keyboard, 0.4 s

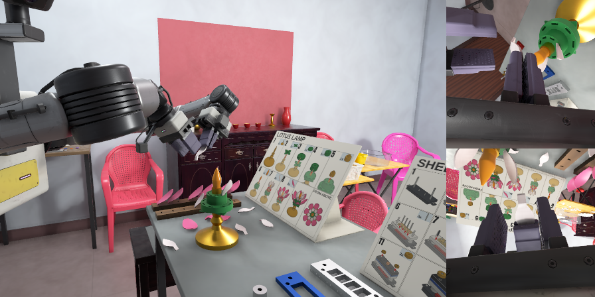R -95 136 778, 55 79 26, -70 27 67, 38. L -52 133 825, -32 74 -59, 65 62 43, 3. Base. Camera 1178, 0 17 98, 100 0 0

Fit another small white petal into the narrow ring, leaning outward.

R> a13 r12 s94 k2 j4 L> d59 f36 s29 i26 q1 x3
